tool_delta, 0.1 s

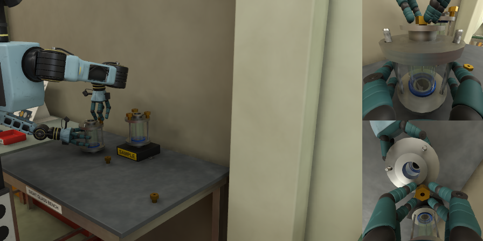R -391 441 1660, 0 100 0, 30 0 95, 21, tips 18 -18 131, 19 19 131, -19 19 131, -19 -19 131. L -456 543 1649, 97 17 16, 16 0 -99, 108, tips 19 62 131, 19 -62 131, -19 -62 131, -19 62 131. Base. Camera 617, 0 27 96, 100 0 0

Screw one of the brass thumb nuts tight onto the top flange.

R501499501500500500493t500504500i500496500m500496500r500504500 L500500500500500500501t500500500i500500499m500500499 B500500500
